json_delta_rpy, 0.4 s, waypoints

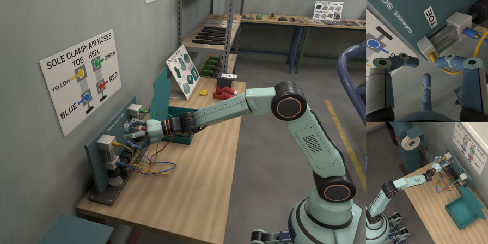R 732 122 254, 90 40 -19, -44 79 -42, 33, tips 0 -25 133, 21 12 133, -22 12 133. Base. Camera 310 755 810, 24 -80 -55, -96 -29 1

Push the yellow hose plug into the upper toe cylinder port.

{"arm": {"position": {"x": -42.6, "y": -11.0, "z": 55.6}, "rotation": {"roll": -0.1, "pitch": 0.1, "yaw": 0.0}, "grip": 0.31, "thumb": {"thumb_x": 0.0, "thumb_y": -6.0, "thumb_z": 0.0}, "index": {"index_x": 5.0, "index_y": 3.0, "index_z": 0.0}, "middle": {"middle_x": -3.9, "middle_y": 3.0, "middle_z": 0.0}}, "base": {"forward": 0.1, "left": 0.0, "turn_left": 0.0}}
